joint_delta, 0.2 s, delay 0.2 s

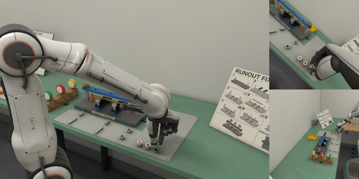R joints 35 -9 134 35 41 -88, 466 -151 30, -1 0 -100, 99 16 -1, 13, tips 22 50 176, 34 84 178, 9 84 178, -14 57 88, -30 57 79. Torso joints 373. Base. Camera -307 -487 651, 79 45 -42, 49 -87 0

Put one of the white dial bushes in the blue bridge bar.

R394436458355523737487t501508498i499495499m499495498r500501495l500501496 B500500500
